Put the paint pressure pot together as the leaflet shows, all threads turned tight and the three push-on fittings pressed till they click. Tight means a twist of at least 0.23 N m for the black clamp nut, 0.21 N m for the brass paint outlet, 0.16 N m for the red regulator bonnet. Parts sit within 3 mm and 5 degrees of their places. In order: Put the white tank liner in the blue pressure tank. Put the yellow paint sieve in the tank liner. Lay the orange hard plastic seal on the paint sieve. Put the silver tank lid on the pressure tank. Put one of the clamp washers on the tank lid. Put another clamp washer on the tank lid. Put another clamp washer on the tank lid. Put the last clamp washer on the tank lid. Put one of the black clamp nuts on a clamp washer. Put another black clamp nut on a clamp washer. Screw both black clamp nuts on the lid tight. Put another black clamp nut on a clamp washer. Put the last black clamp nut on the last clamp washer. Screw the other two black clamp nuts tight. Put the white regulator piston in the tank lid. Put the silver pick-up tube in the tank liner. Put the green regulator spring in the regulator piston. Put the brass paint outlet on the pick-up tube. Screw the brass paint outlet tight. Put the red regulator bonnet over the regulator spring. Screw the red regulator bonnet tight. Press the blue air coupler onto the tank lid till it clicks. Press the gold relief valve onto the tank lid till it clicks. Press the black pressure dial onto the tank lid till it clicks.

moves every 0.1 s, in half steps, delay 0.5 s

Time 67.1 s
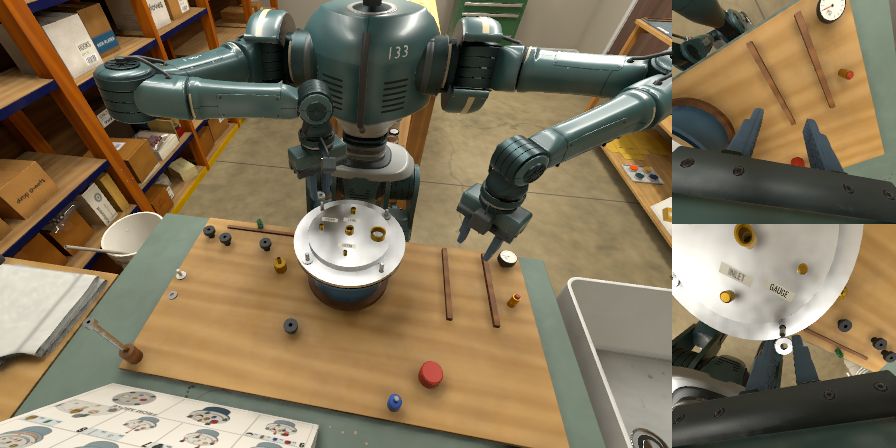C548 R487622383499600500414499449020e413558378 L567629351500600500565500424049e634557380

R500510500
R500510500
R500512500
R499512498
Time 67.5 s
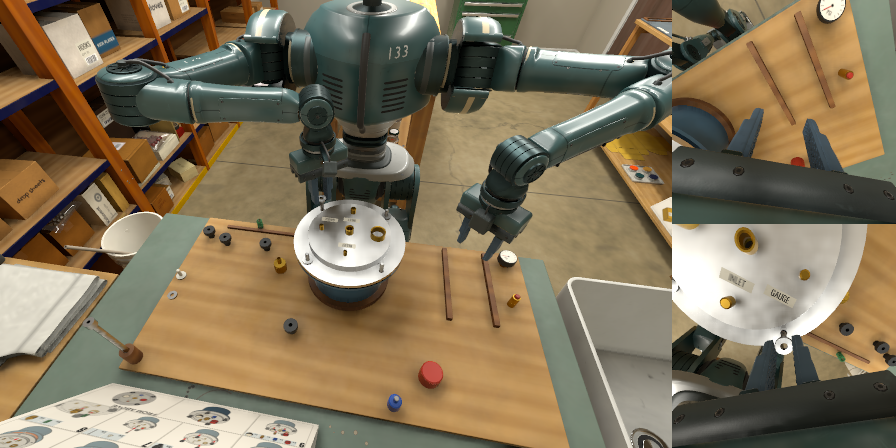C548 R488623382500600499414499449020e413560377 L567629351500600500565500424049e634557380

R500510500e502498499
R500510500
R500510500
R500512500
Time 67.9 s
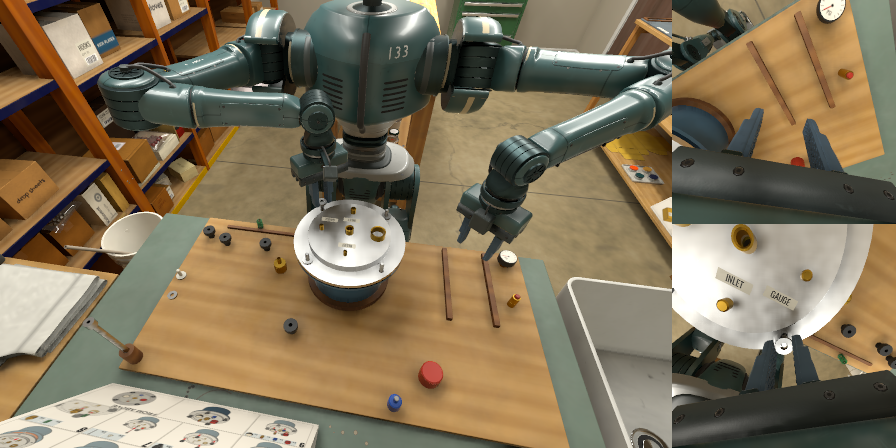C548 R488626382500600499414500449020e413561377 L567629351500600500565500424049e634557380

R500512500
R500510500
R500506500
hold
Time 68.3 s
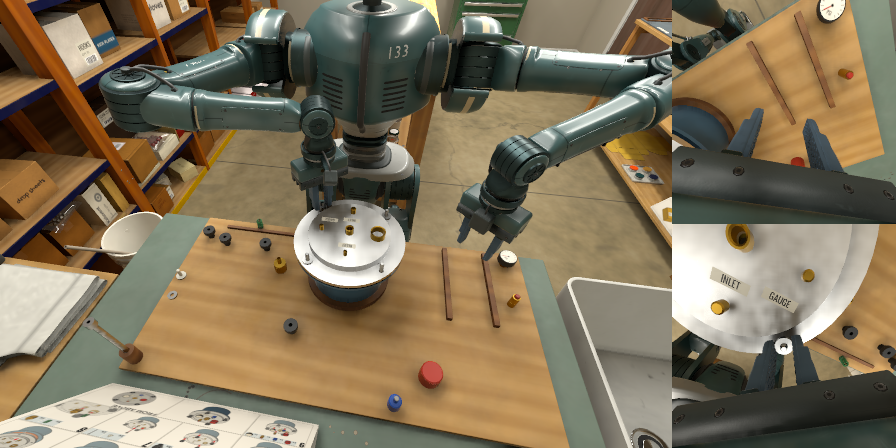C548 R488628382500600499414499449020e414562377 L567629351500600500565500424049e634557380

hold
R500502500500500500510
hold
hold
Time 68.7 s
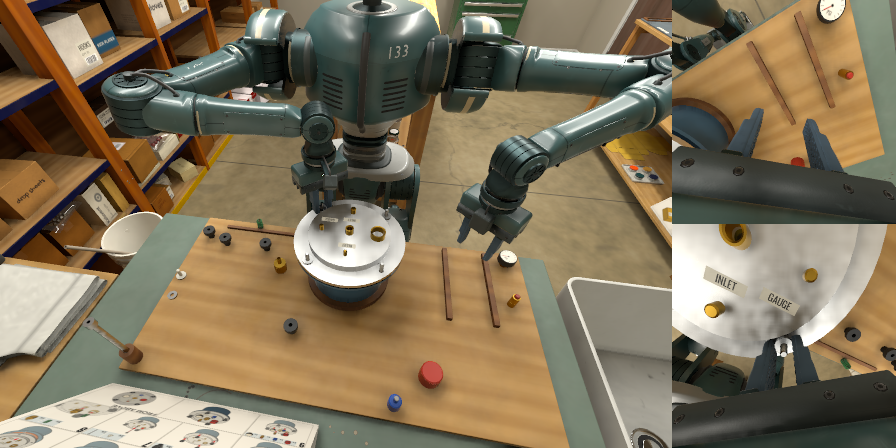C548 R488631382500600499414500449020e414563377 L567629351500600500565500424049e634557380

hold
R500496500500500500512
R497482500
R488466497
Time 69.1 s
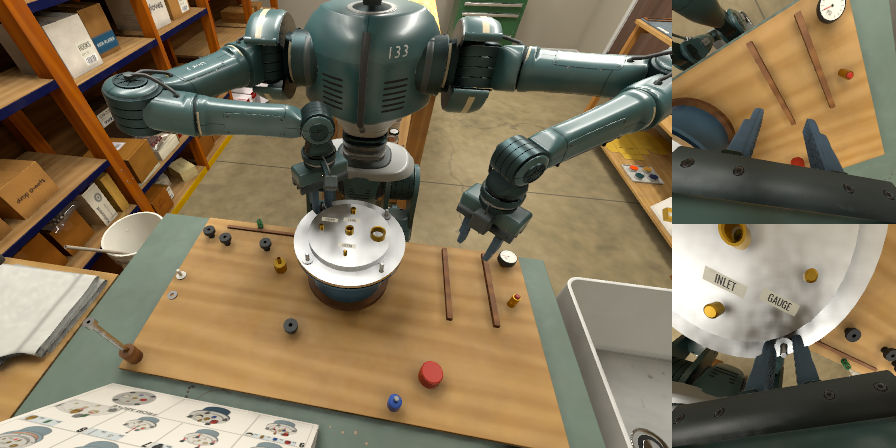C548 R488631382500600499414499449025e414563377 L567629351500600500565500424049e634557380

R470456489
R446464480
R425488470
R411514465
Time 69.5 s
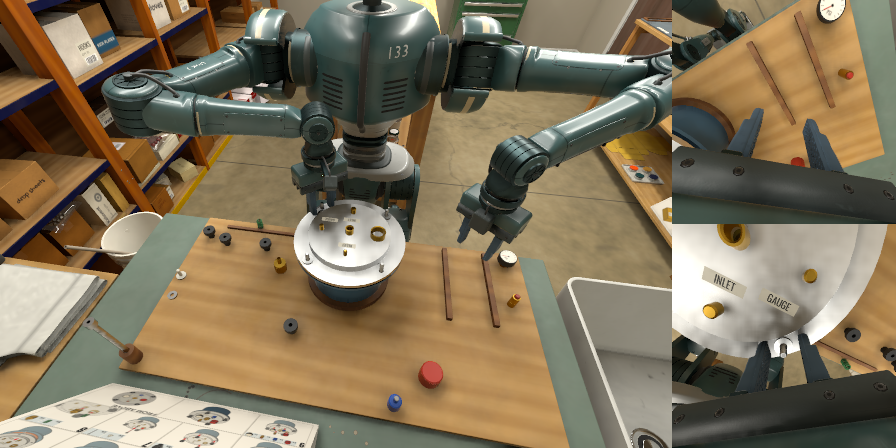C548 R488631382500600499414500449035e414563377 L567629351500600500565500424049e634557380

R405532464501500502500
R407542463e445518571
R407544463 Le499500498
R405546464
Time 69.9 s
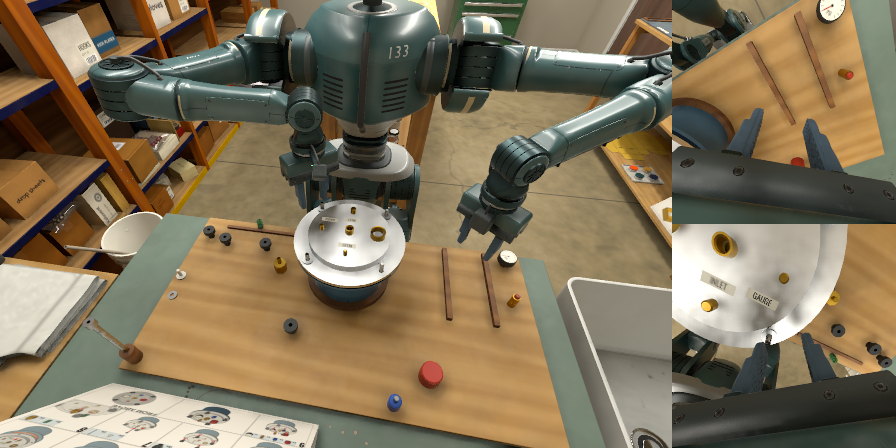C548 R483624380500600499414500449042e406559383 L567629351500600500565500424049e634557380

R408546465
R408544465
R407544463
R407544463e490506527
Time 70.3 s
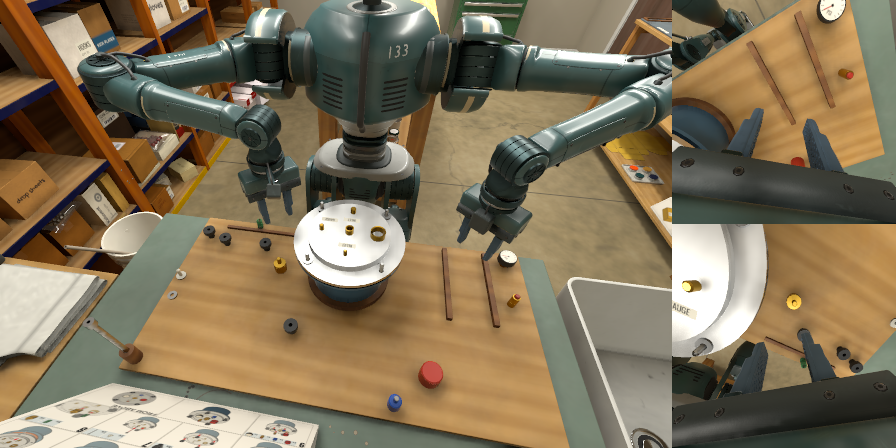C548 R462629372500600500414500449042e392563399 L567629351500600500565500424049e634556380

R407546463e494502516
R409544462e497506510
R408544465
R408544465
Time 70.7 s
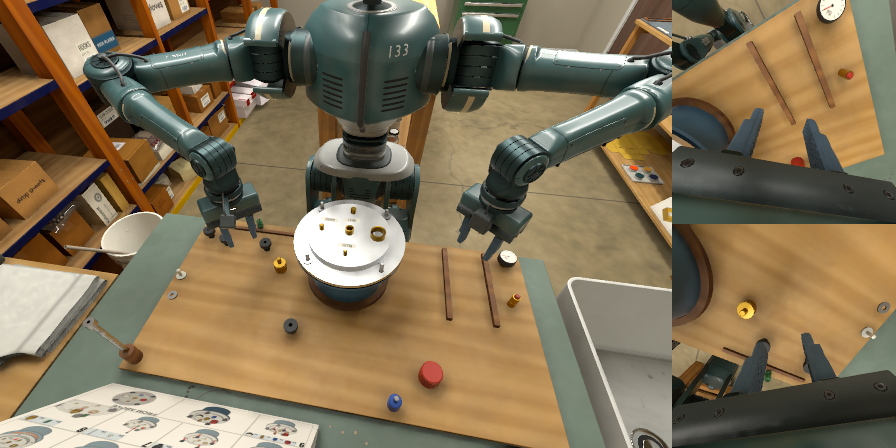C548 R444638364500600500414500449042e385568412 L567629351500600500565500424049e634557380

R415540467500500500500
R427534471
R448524479
R469514488
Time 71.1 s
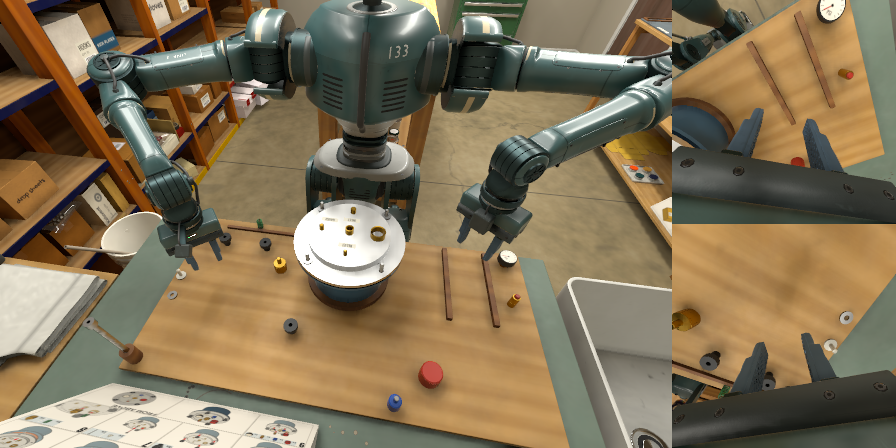C548 R421649355500600500414500449042e384569416 L567629351500600500565500424049e634557380

R489506495
hold
hold
hold
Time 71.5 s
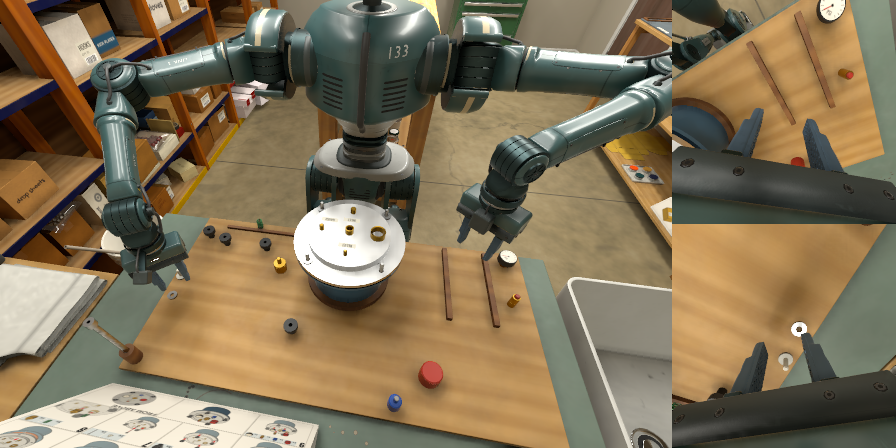C548 R404657348501600501414501449042e385572414 L567629351500600500565500424049e634557380

hold
R500506500500500500489
R502512499
R503520498
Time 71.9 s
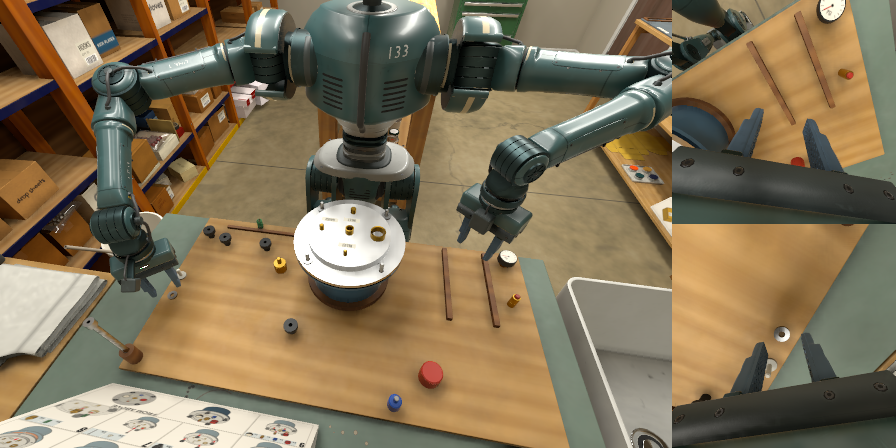C548 R398660346500600500414500449042e385573413 L567629351500600500565500424049e634557380

R504526499
R503524500
R502518499
R500512500
R500508500
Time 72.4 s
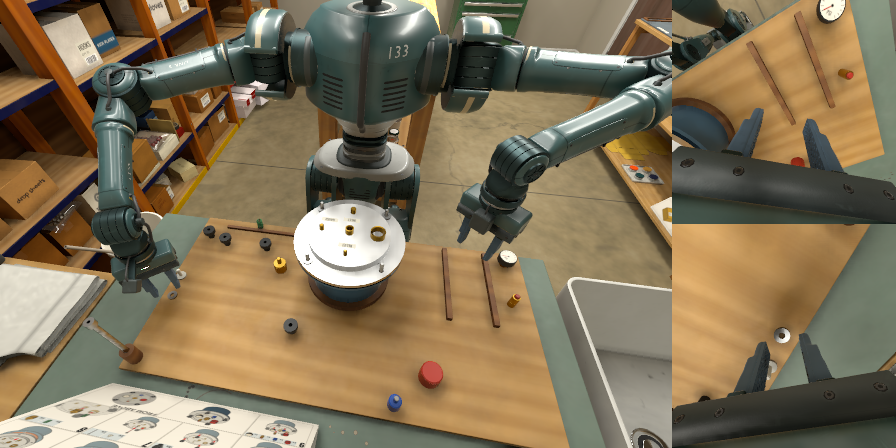C548 R398661346500600500414500449032e385574413 L567629351500600500565500424049e634557380

hold
hold
R500500500501500502482
hold
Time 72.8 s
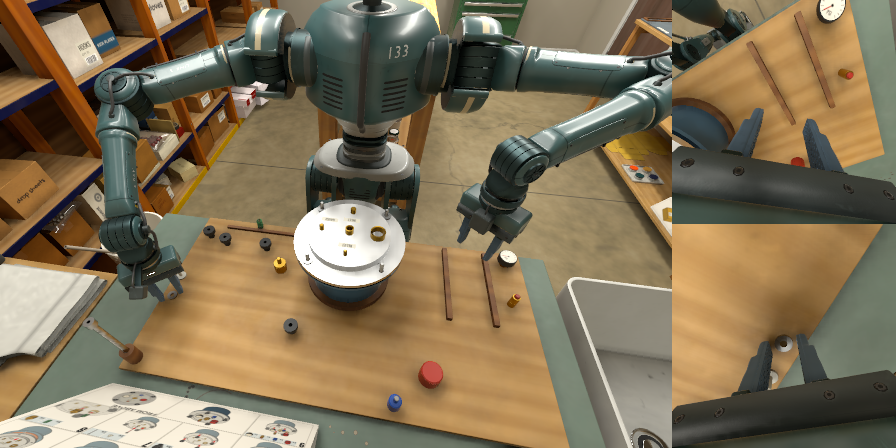C548 R399666346500600500414500449031e386576411 L567629351500600500565500424049e634557380

hold
hold
hold
hold
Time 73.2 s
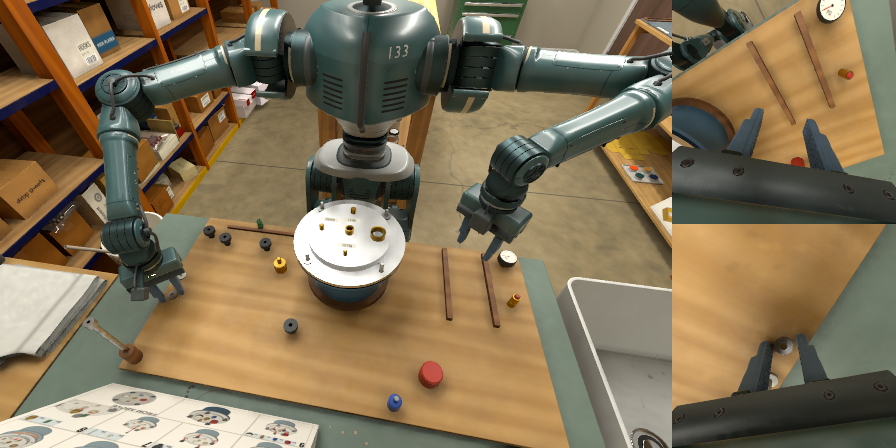C548 R399667346500600500414500449031e386576411 L567629351500600500565500424049e634557380

R500500500500500500492
hold
hold
R502488499
R505472496
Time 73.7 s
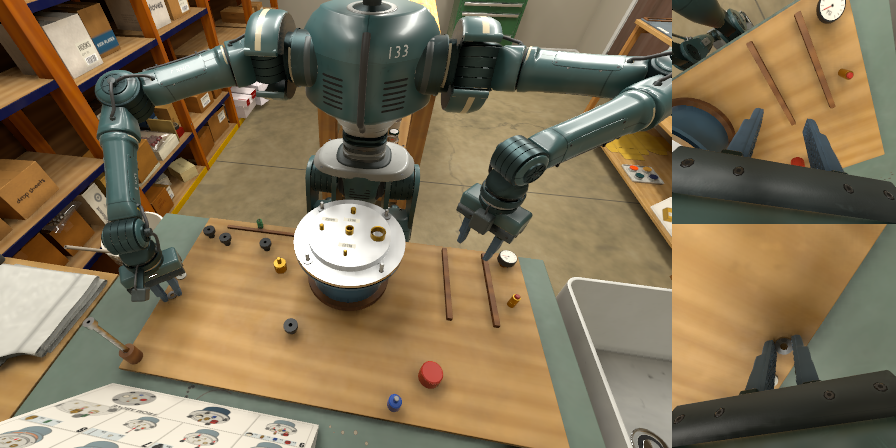C548 R399667346500600501414500449020e386576411 L567629351500600500565500424049e634557380

R519452492
R535438487500498500500
R555436478500496500500
R572444470500496500500e512476469
R584454466500496500500
R590460465500496500500
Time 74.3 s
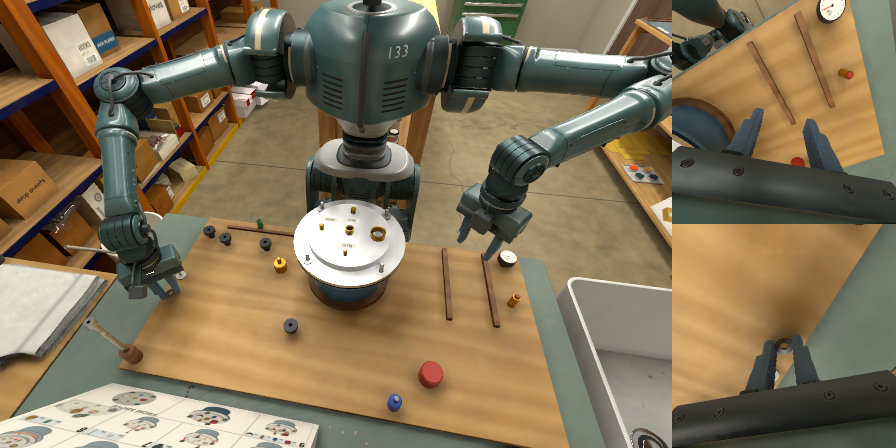C548 R400663345499600500414500449020e386575411 L567629351500600500565500424049e634557380

R594464462502496499500
R591466462500496497500
R594466462499496498500
R594466467500496500500
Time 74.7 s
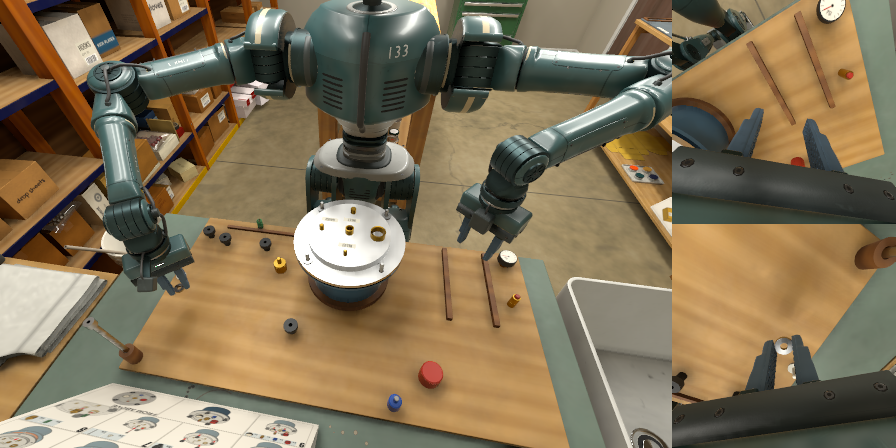C548 R411651341499600500415499447020e387571408 L567629351500600500565500424049e634557380

R595466471500496500500
R594466479e550482449
R597466492499496498500e549476455
R599466500e546480462
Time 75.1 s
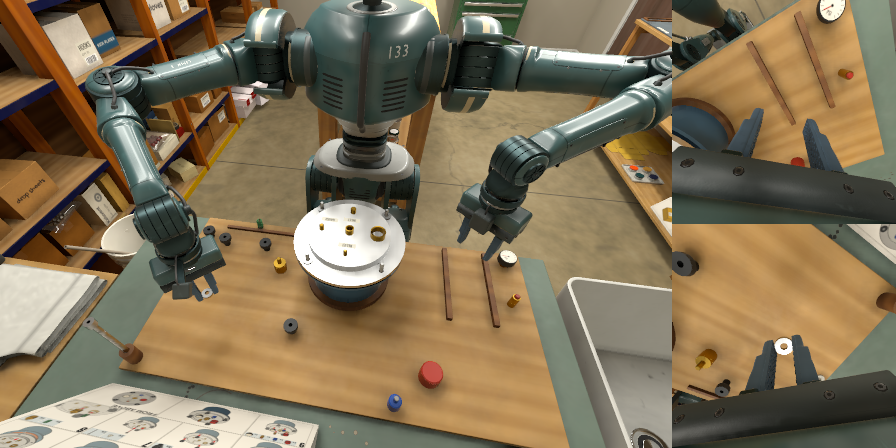C548 R434642332500600500417500444020e394568396 L567629351500600500565500424049e634557380

R599468510500496500500
R598468516500496500500
R598468520500496500500
R596468524500496500500
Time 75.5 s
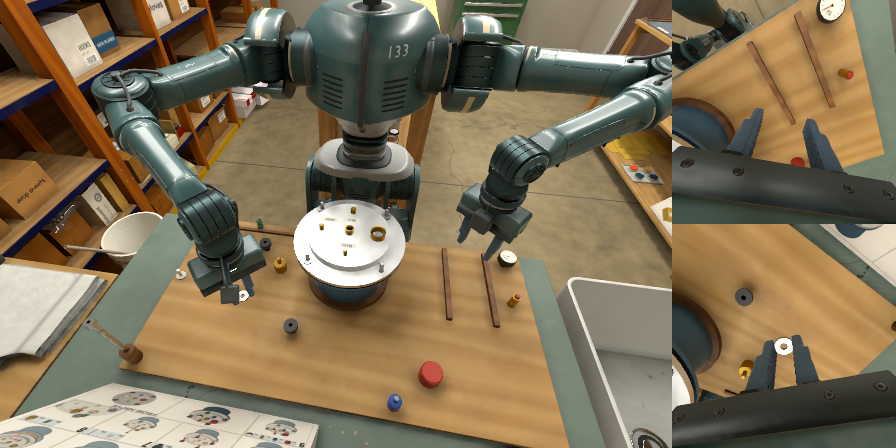C548 R455634327500600500418500443020e405565384 L567629351500600500565500424049e634557380

R597468526
R597468526502496499500
R597470526
R596476527500496500500
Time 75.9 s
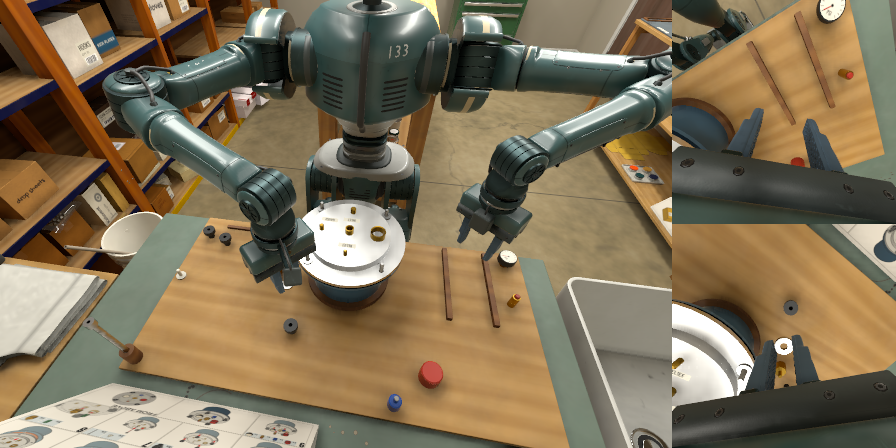C548 R474628329500600500420500440020e416561375 L567629351500600500565500424049e634557380

R586490524500496500500
R572504517499496498500
R547516511
R523520505
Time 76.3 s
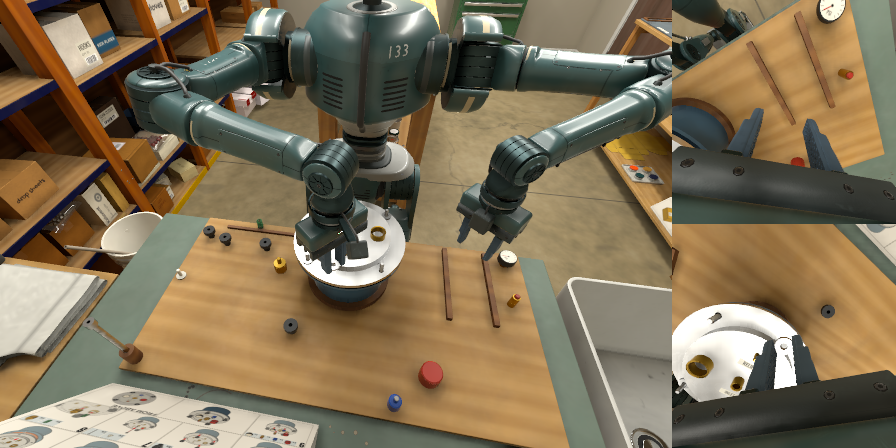C548 R498620335500600500422500438020e429558369 L567629351500600500565500424049e634557380

R507514503500498500500
hold
R500500500
R500500500
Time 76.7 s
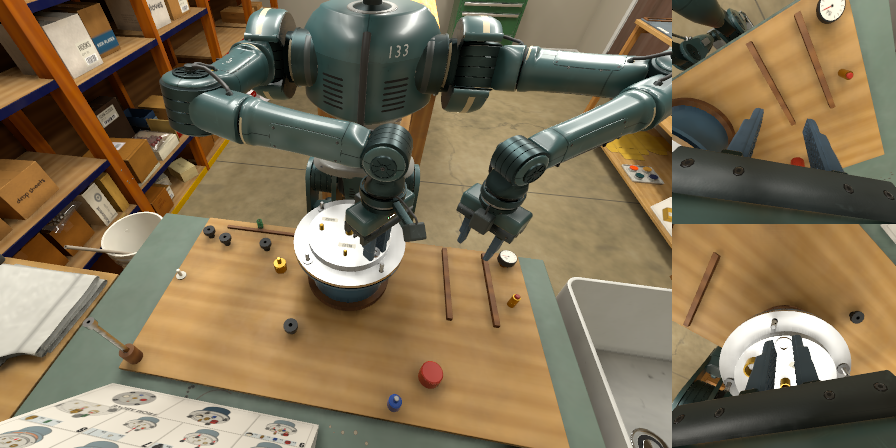C548 R516619340500600500423500436020e444557365 L567629351500600500565500424049e634557380

hold
R502504499
R502506496
R504506495
R504506495503502500500
R504508495
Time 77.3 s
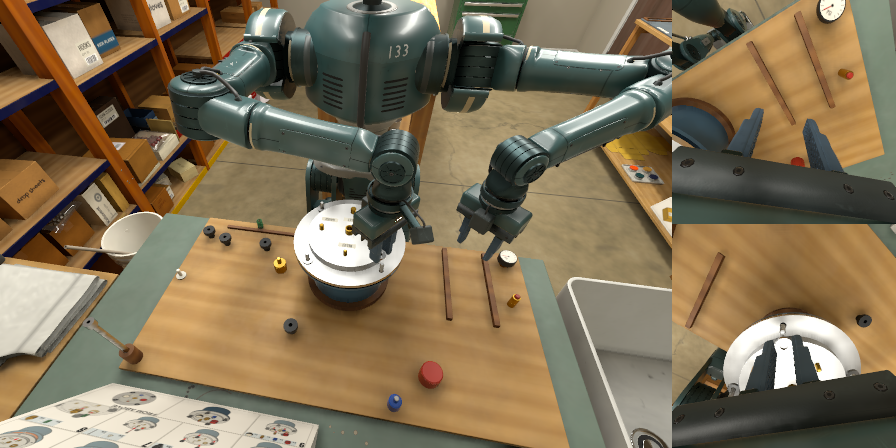C548 R517621341500600500424499435020e446558364 L567629351500600500565500424049e634557380

R504508495
R503508498
R500510500
R500510500
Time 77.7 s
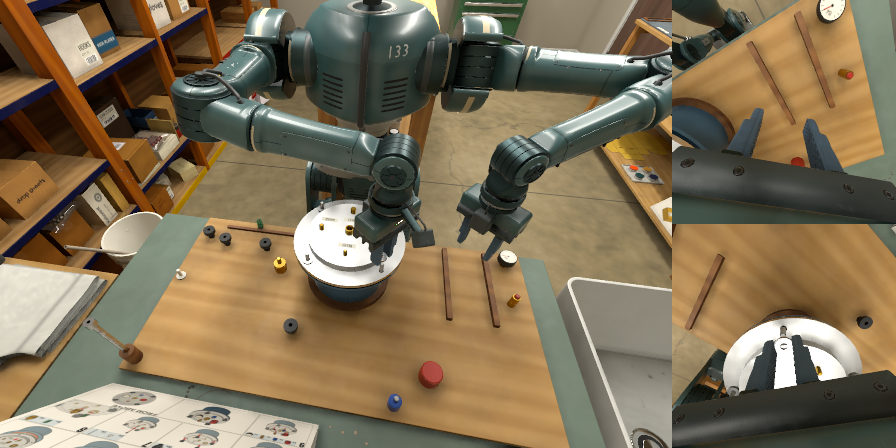C548 R518622340500600500424500435020e447559364 L567629351500600500565500424049e634557380

R500510500
R500512500
R500512500
R500510500
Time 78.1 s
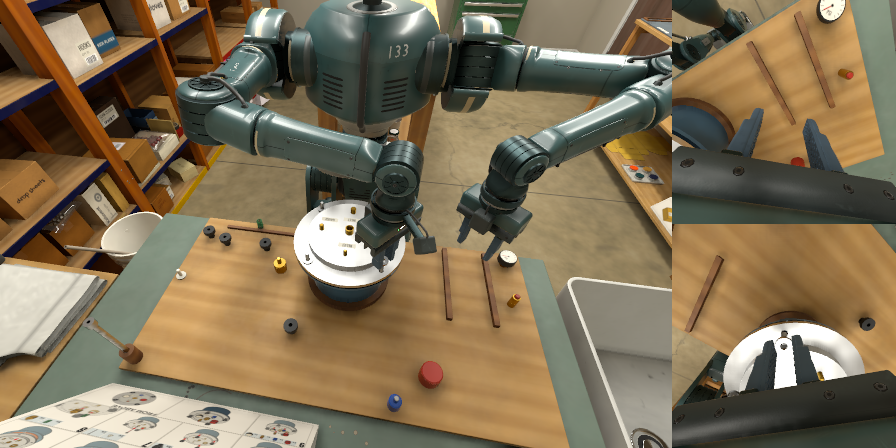C548 R519624339499600501424500436020e448560364 L567629351500600500565500424049e634557380

R500510500
R500510500
R500510500
R500512500
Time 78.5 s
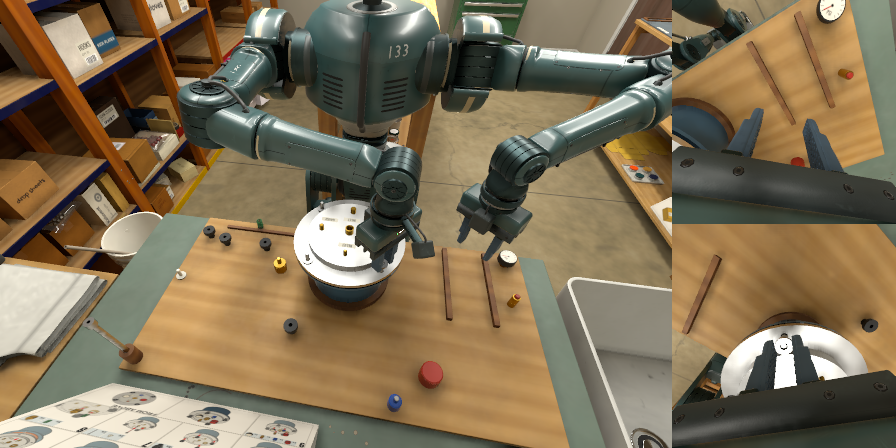C548 R519626339499600501423500436020e448561364 L567629351500600500565500424049e634557380

R500512500
R500510500
R500508500
R500506500
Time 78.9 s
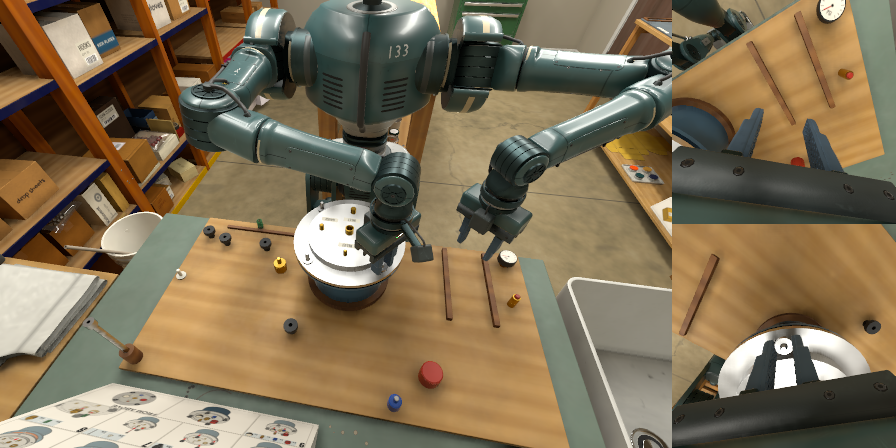C548 R519629339499600501423500436020e449563364 L567629351500600500565500424049e634557380

R500500500
hold
hold
hold
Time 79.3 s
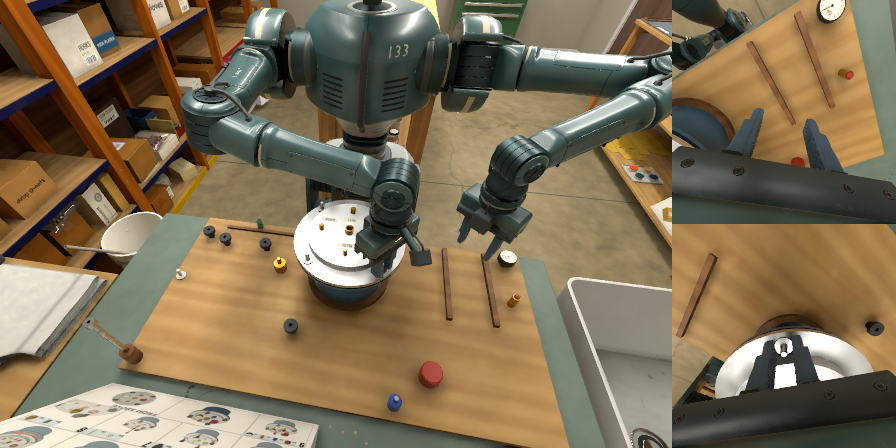C548 R519631339499600501424500436020e449564364 L567629351500600500565500424049e634557380

hold
hold
R500500500500500500510
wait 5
R499500498500500500519
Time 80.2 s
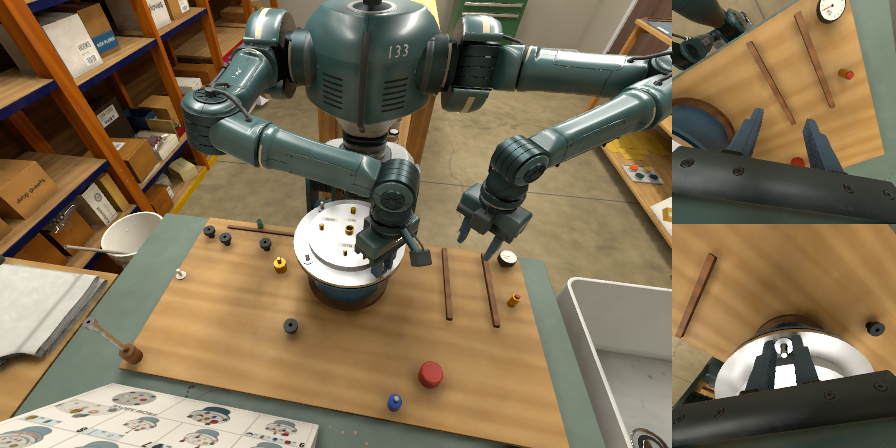C548 R519631339499600501424500436023e449564364 L567629351500600500565500424049e634557380

R499490498500498500500
R498476501500496500500
R495452504500490500500
R488428504500482500500
R470424509500474500500 L492494496
R447440516500470500500 L481488487
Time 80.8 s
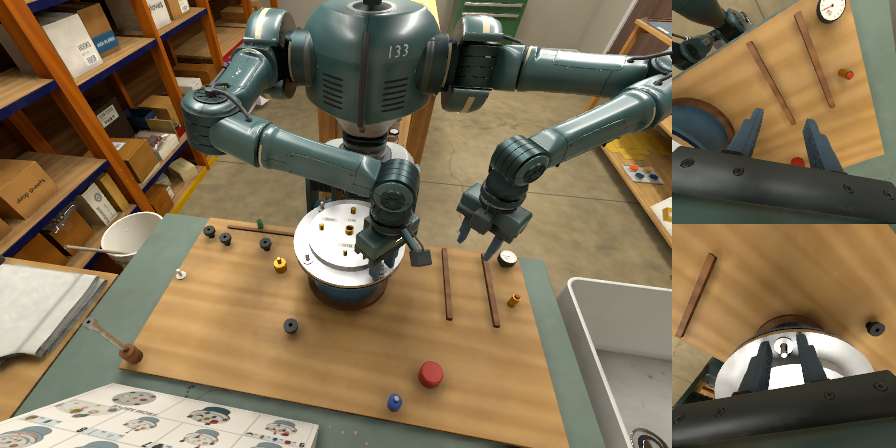C548 R519631339499600501424500436035e449564364 L567629351500600500565500424049e634557380

R425470522500468500500 L459486473500498500500
R408498527500470500500 L435484458500496500500
R401520530500472500500 L418488448500496500500
R401532530500476500500 L412494443500496500500
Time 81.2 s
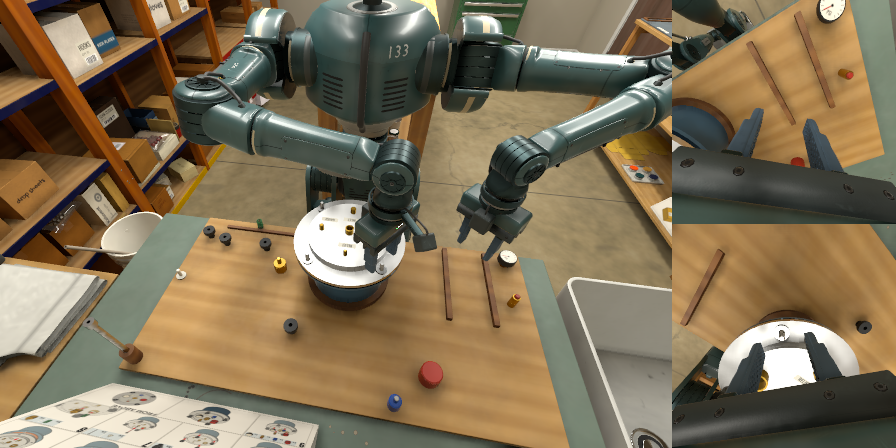C548 R517621340499600501429500430049e447559364 L567629351500600500565500424049e634557380

R401536530500476500500 L408500441500496500500e409482435
R401534530501476502500 L408500441500496500500
R401534534501476502500 L410500444498496501500
R402536536500476500500 L407500446498496501500
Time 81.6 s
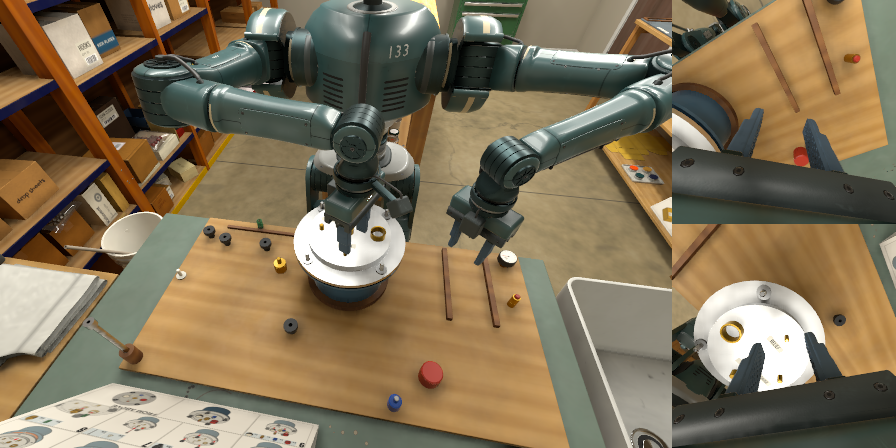C548 R505613343499600500445500416049e431555369 L561626346500600500566500425049e627553371

R406534541500476500500e430510577 L405500453497496500500
R407534545501476502500 L399500462497496500500
R409532548501476502500 L398500475498496501500
R411532554501476502500 L395500487500496500500e397506488
